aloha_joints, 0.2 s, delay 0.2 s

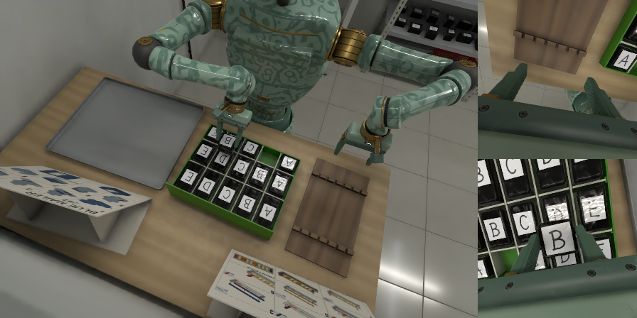R joints 106 20 -91 117 -147 113 62, 476 -31 122, 38 -1 -92, -3 -100 -1, 56. L joints 147 75 -123 121 -114 114 6, 415 360 180, 0 1 -100, 0 -100 -1, 89. Torso joints 228. Base. Camera 939 157 880, -47 -14 -87, -37 93 4
[2.560, 1.305, -2.141, 2.117, -1.987, 1.994, 0.106, 0.81, 1.845, 0.341, -1.586, 2.043, -2.565, 1.967, 1.089, 0.50, 0.228, 0.000, 0.000, 0.000]

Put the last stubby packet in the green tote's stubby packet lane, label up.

[2.562, 1.306, -2.139, 2.117, -1.986, 1.996, 0.104, 0.81, 1.891, 0.017, -1.619, 1.850, -2.514, 1.962, 1.239, 0.48, 0.227, 0.000, 0.000, 0.000]
